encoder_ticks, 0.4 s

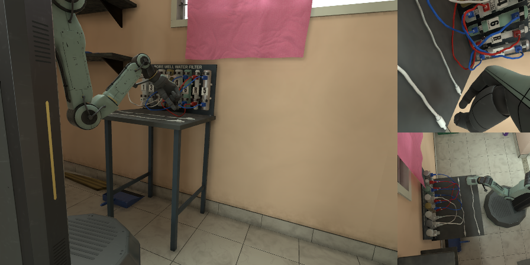R joints 28 1 137 -12 -90 -38, 458 -270 797, -6 -57 -82, 99 -12 2, 2, tips 20 41 149, 21 72 150, 8 52 90, -14 49 80. Torso joints 455. Base. Camera -565 -648 887, 95 23 -20, 24 -97 5
2364,2063,3611,1909,1024,1616,2,20,41,149,21,72,150,8,52,90,-14,49,80,455,0,0,2048

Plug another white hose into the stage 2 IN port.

2333,2024,3599,1840,1073,1646,2,19,40,149,21,72,150,8,52,89,-14,48,79,455,0,0,2048
